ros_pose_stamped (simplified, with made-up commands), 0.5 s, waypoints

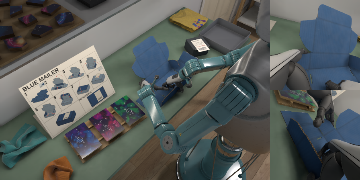R 399 32 783, -15 -6 -99, 91 37 -16, 28, tips 16 17 107, 16 77 107, 6 44 75. L 475 98 832, -20 -82 -54, -93 -1 36, 96, tips 15 36 106, 22 -134 104, 4 -130 108. Base. Camera -34 823 1856, 43 -46 -77, -73 -69 1
right_pose: {position: {x: 0.3989, y: 0.0318, z: 0.7834}, orientation: {x: -0.555, y: -0.828, z: 0.069, w: 0.046}}
right_gripper: {position: 0.0284}
right_thumb: {thumb_x: 0.0160, thumb_y: 0.0170, thumb_z: 0.1068}
right_index: {index_x: 0.0160, index_y: 0.0770, index_z: 0.1073}
right_middle: {middle_x: 0.0065, middle_y: 0.0437, middle_z: 0.0746}
left_pose: {position: {x: 0.4747, y: 0.0978, z: 0.8318}, orientation: {x: 0.679, y: -0.554, z: 0.209, w: 0.435}}
left_gripper: {position: 0.0960}
left_thumb: {thumb_x: 0.0152, thumb_y: 0.0362, thumb_z: 0.1060}
left_index: {index_x: 0.0222, index_y: -0.1341, index_z: 0.1035}
left_middle: {middle_x: 0.0041, middle_y: -0.1303, middle_z: 0.1083}
base: {forward: 0.0000, left: 0.0000, turn_left: 0.000}

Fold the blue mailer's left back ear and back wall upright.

right_pose: {position: {x: 0.3991, y: 0.0294, z: 0.7746}, orientation: {x: -0.555, y: -0.826, z: 0.080, w: 0.051}}
right_gripper: {position: 0.0356}
right_thumb: {thumb_x: 0.0160, thumb_y: 0.0158, thumb_z: 0.1068}
right_index: {index_x: 0.0140, index_y: 0.0890, index_z: 0.1113}
right_middle: {middle_x: 0.0065, middle_y: 0.0437, middle_z: 0.0747}
left_pose: {position: {x: 0.4431, y: 0.0751, z: 0.8298}, orientation: {x: 0.692, y: -0.551, z: 0.238, w: 0.402}}
left_thumb: {thumb_x: 0.0153, thumb_y: 0.0365, thumb_z: 0.1058}
left_index: {index_x: 0.0208, index_y: -0.1255, index_z: 0.1098}
left_middle: {middle_x: 0.0036, middle_y: -0.1301, middle_z: 0.1077}
base: {forward: -0.0001, left: -0.0001, turn_left: 0.000}
